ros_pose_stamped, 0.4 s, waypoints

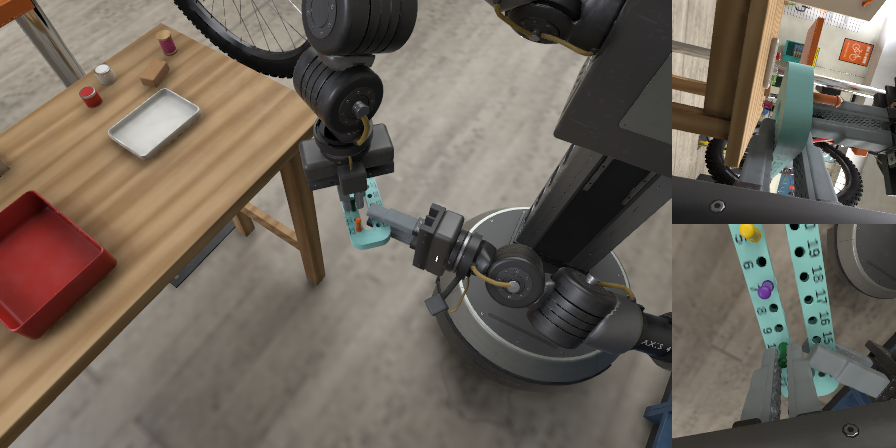R 400 -394 93, -2 7 -100, -66 75 6, 7. L 391 -359 61, 2 -100 -3, 0 -3 100, 16. Camera 700 -224 612, -42 -28 -86, -50 87 -4
right_pose: {position: {x: 0.4001, y: -0.3939, z: 0.0934}, orientation: {x: -0.352, y: 0.935, z: 0.034, w: 0.002}}
right_gripper: {position: 0.0074}
left_pose: {position: {x: 0.3905, y: -0.3587, z: 0.0613}, orientation: {x: 0.718, y: 0.005, z: 0.008, w: 0.696}}
left_gripper: {position: 0.0161}

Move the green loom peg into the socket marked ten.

right_pose: {position: {x: 0.3987, y: -0.3916, z: 0.0987}, orientation: {x: -0.353, y: 0.936, z: 0.008, w: 0.001}}
right_gripper: {position: 0.0204}
left_pose: {position: {x: 0.3901, y: -0.3588, z: 0.0649}, orientation: {x: 0.708, y: 0.005, z: 0.009, w: 0.706}}
left_gripper: {position: 0.0000}
